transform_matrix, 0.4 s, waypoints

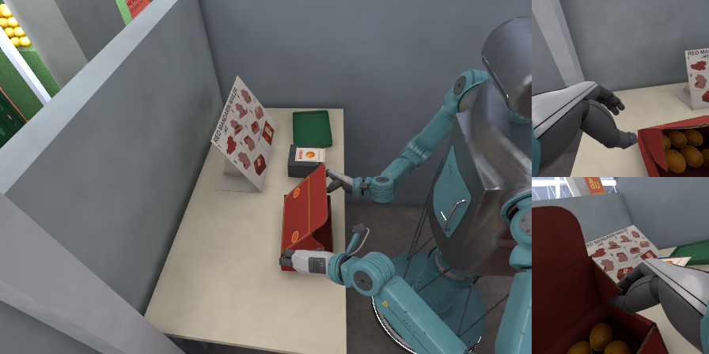R 526 -63 117, 86 39 -35, 45 -88 14, 0, tips 17 41 124, 21 55 125, 6 52 125. L 538 232 218, 22 -57 -79, -97 -22 -12, 50, tips 15 -14 125, 21 -79 125, 4 -79 125. Base. Camera 498 624 952, 17 -65 -74, -98 -15 -10
right matrix: 0.248 0.454 0.855 0.526 0.280 -0.879 0.385 -0.063 0.927 0.144 -0.346 0.117; gripper: 0.000; thumb: 0.017 0.041 0.124; index: 0.021 0.055 0.125; middle: 0.006 0.052 0.125
left matrix: 0.107 -0.969 0.224 0.538 -0.793 -0.219 -0.569 0.232 0.600 -0.117 -0.791 0.218; gripper: 0.050; thumb: 0.015 -0.014 0.125; index: 0.021 -0.079 0.125; middle: 0.004 -0.079 0.125
base: 0.000 0.000 0.000

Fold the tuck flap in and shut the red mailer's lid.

right matrix: 0.259 0.467 0.845 0.526 0.286 -0.873 0.395 -0.061 0.922 0.140 -0.360 0.113; thumb: 0.017 0.072 0.108; index: 0.019 0.029 0.112; middle: 0.005 0.042 0.119
left matrix: -0.076 -0.977 0.200 0.541 -0.931 -0.002 -0.364 0.152 0.356 -0.214 -0.910 0.278; index: 0.021 -0.079 0.126; middle: 0.004 -0.079 0.126
